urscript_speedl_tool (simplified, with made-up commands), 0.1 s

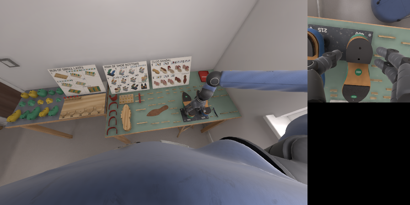R 325 798 366, -1 100 -1, -98 -1 -20, 77, tips 0 -51 177, 15 49 178, -15 49 178. Base. Camera 943, 0 87 49, 100 1 0

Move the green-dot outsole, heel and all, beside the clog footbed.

speedl(in_tool([0.003, -0.001, 0.057, 0.00, 0.00, 0.00]), a=5)
rq_move(125)
set_thumb([0.000, 0.000, 0.000])
set_index([0.000, 0.000, 0.000])
set_middle([0.000, 0.000, 0.000])
set_base([0.000, 0.000, 0.00])
